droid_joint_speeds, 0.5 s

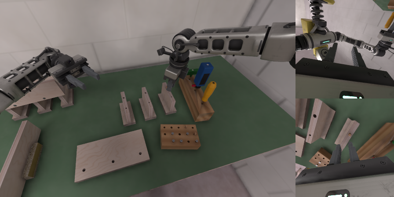R joints 92 23 -108 77 -83 69 -6, 522 -99 137, 4 7 -100, 85 -52 0, 22. L joints 54 41 -54 63 -29 111 87, 410 185 270, -58 -82 0, 82 -58 0, 42. Torso joints 466. Base. Head 0 50. Camera 117 1 534, 64 0 -77, 1 -100 0

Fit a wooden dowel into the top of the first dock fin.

[-0.07, 1.02, -0.06, 1.16, -0.24, -0.60, -0.31, 0.80, 0.00, 0.00, 0.00, -0.01, 0.00, 0.00, -0.01, 0.61, 0.002, 0.000, 0.000, 0.000, 0.00, 0.00]
